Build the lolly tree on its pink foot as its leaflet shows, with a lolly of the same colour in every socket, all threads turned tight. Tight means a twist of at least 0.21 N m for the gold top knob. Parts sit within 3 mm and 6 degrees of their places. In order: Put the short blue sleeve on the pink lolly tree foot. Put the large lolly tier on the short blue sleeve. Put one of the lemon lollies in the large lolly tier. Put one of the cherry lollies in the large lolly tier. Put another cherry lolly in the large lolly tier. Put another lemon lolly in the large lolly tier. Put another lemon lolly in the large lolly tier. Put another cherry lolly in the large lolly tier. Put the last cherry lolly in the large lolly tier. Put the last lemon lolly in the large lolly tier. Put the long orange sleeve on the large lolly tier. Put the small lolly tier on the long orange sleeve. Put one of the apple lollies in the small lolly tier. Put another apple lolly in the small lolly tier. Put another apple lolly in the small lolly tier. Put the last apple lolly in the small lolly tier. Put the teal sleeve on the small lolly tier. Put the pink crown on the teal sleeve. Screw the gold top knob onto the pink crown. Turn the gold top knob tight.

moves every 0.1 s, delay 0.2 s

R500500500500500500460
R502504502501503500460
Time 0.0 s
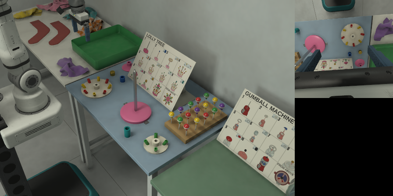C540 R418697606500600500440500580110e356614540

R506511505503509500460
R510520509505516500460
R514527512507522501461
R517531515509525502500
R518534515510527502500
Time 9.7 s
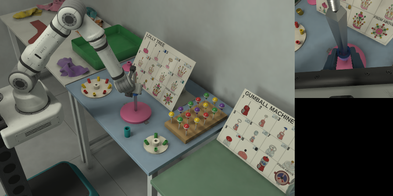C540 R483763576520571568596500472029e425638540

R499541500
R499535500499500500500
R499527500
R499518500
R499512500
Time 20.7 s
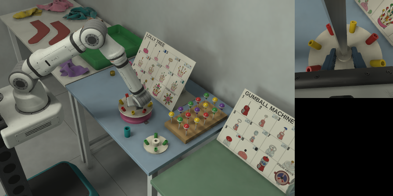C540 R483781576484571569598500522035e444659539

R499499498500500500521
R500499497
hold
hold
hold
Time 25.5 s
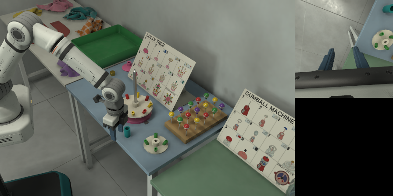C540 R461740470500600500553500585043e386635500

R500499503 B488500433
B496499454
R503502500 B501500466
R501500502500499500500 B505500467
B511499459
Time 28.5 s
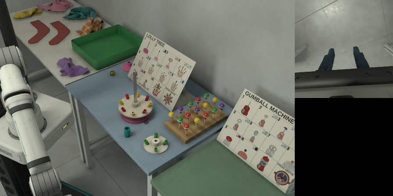C540 R431741378500600500595500532043e395635450

B515491630
R502500501 B516494635
B517495639
B520499640
B521502640
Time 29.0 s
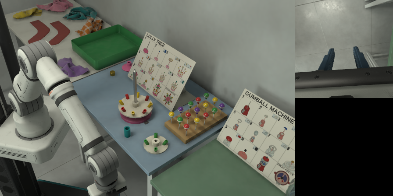C540 R474741402500600500581500558043e420635461

B519502639
R498500499 B518504636
B521511616
B521513605
R500500499 B517511599
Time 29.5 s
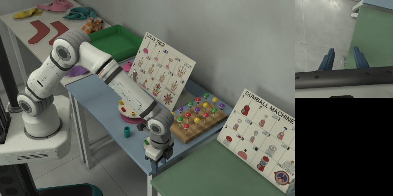C540 R510741441500600500558499581043e439635478

B520517582
B520522563
R502502505 B514518555
R498500493 B510520547
R498499496500501500500 B508525531
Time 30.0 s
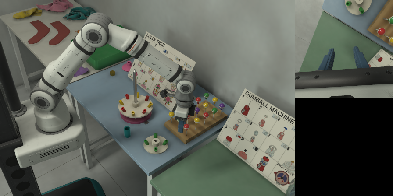C540 R536741494500600500529500596043e455635504

B505526529
B502526527
B501528519
R500499500 B500529516
hold
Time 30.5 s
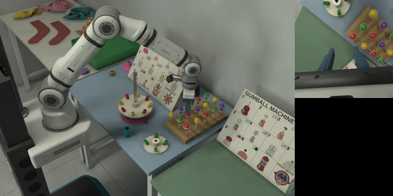C540 R542741517500600500515500599043e461635517

hold
hold
hold
hold
R499500499
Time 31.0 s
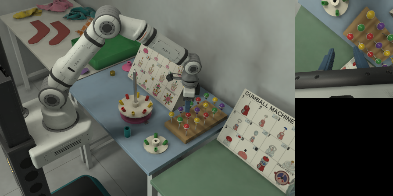C540 R542741520500600500513500599043e462635518

hold
hold
hold
hold
B500500500
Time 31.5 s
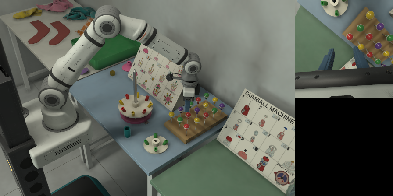C540 R542741520500600500512500599043e461635518

R500504500e500504500
R500511500e500511500
R500519500e501518500
R500524500e502521500
R500524500e501521500
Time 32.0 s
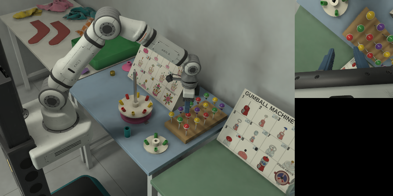C540 R542743520500600500512500599043e462638518

R500521500e500521500
R500520500e499521500
R500520500e499521500
R500518500e499520500
R500511500e497515500
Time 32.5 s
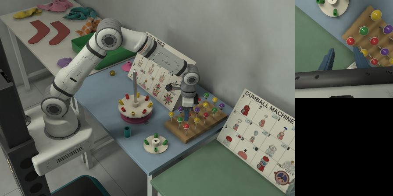C540 R542756520500600500512500599043e462649518

hold
hold
hold
hold
hold
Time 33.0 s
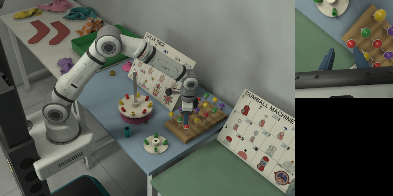C540 R542761520500600500512500599043e461655518

R506499508502500500500
R513497518504500500500
R522496528505500500500
R527495535507501499500
R531497541508501499500
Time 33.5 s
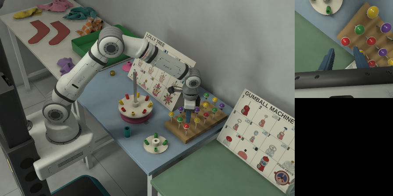C540 R546760525500600504512496599043e463657519

R534499544509500499500
R535505545510500500500
R534510544510500500500
R530515539509501499500
R524517532508501499500
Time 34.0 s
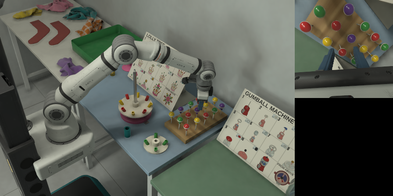C540 R566761551500598521513479597043e478673527

R517516522506500499500
R511512514504500499500
R505506507
hold
R500500499
